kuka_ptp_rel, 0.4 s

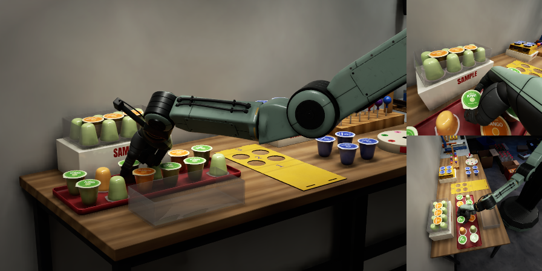R joints -3 46 44 -40 -61 107, 896 -72 46, 54 7 -84, 13 -99 0, 25, tips 20 25 149, 20 85 150, 8 52 90, -13 49 80. Torso joints 624. Camera 9 1258 588, 44 -85 -28, -89 -46 -1

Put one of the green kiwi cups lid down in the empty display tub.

PTP_REL {A1 0.00, A2 -0.21, A3 1.43, A4 0.41, A5 -0.92, A6 -0.87}
GRIP(8.0)
SET_thumb({thumb_x 1.0, thumb_y 7.9, thumb_z -1.4})
SET_index({index_x 0.2, index_y -6.6, index_z -1.8})
SET_middle({middle_x 0.1, middle_y -0.1, middle_z -4.2})
SET_ring({ring_x 0.0, ring_y 0.0, ring_z -4.1})
